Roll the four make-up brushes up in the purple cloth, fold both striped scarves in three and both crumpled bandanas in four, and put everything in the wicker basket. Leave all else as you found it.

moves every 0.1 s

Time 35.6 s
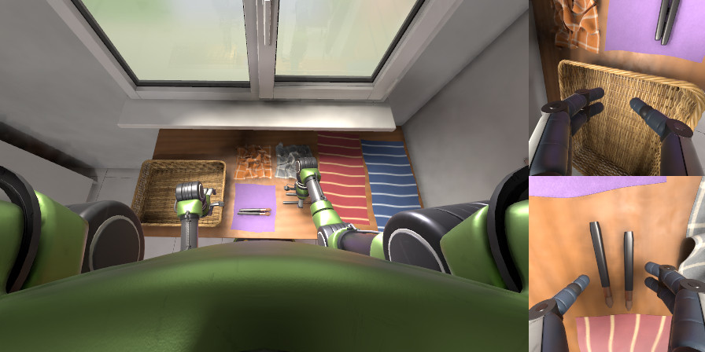C569 R544749322499600500502500600077t500452646i512547647m488547646e554656262 L441720311504589545501545411036t500527646i512474646m488474646e449649217 E500569

hold
hold
hold
R501501499
R501503499
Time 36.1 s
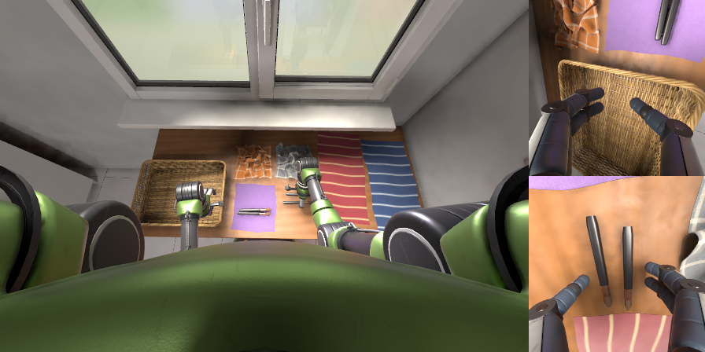C569 R545750322500600500502500600077t500452646i512547647m488547646e554656263 L441720311504589545501545411036t500527646i512474646m488474646e449649217 E500569

R502506498
R503508498
R503510498
R503510499
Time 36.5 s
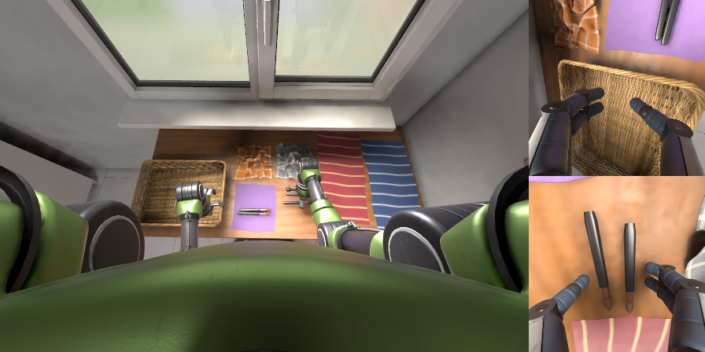C569 R546753322500600500502500600077t500452646i512547647m488547646e554656264 L441720311504589545501545411036t500527646i512474646m488474646e449649217 E500569

R502508499
R502506498
hold
hold
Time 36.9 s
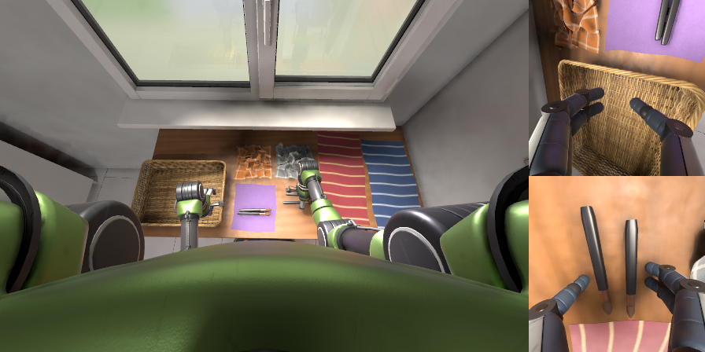C569 R547755322500600500502500600077t500452646i512547647m488547646e554656265 L441720311504589545501545411036t500527646i512474646m488474646e449649217 E500569

R500500499
R500500499
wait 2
Rt500508500i500491500m500491500
Rt500512500i500488500m500488500
Rt500512500i500488500m500488500
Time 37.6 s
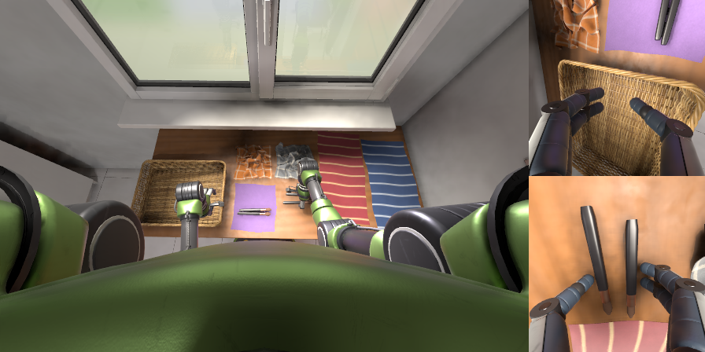C569 R547755322500600500502500600060t500461646i512538647m488538647e554656265 L441720311504589545501545411036t500527646i512474646m488474646e449649217 E500569

Rt500512500i500488500m500488500
Rt500512500i500488500m500488500
Rt500512500i500488500m500488500
Rt500512500i500488500m500488500
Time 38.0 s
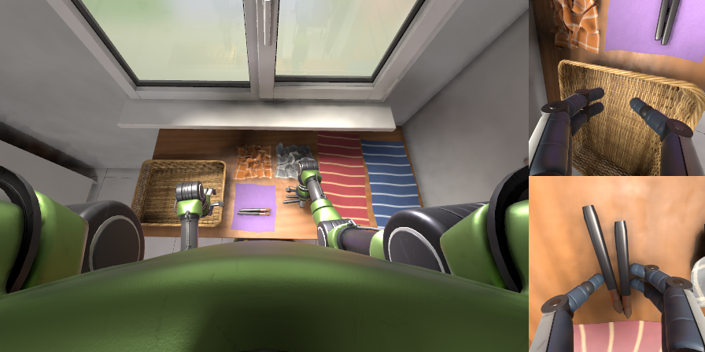C569 R547755322500600500502500600033t500475646i512525647m488525647e554656265 L441720311504589545501545411036t500527646i512474646m488474646e449649217 E500569

Rt500504499i500497500m500497500
Rt500501500i500497500m500499500
Rt500503499m500498499
Rt500507498i500495498m500494498
Rt500510497i500493498m500492498
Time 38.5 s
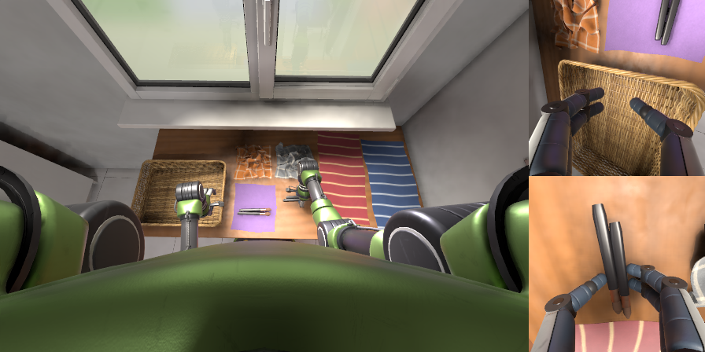C569 R547755322500600500502500600027t500478646i512521647m488522647e554656265 L441720311504589545501545411036t500527646i512474646m488474646e449649217 E500569

Rt500510497i500493498m500492498
hold
Ri500493498
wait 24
Rt500508498
hold
hold
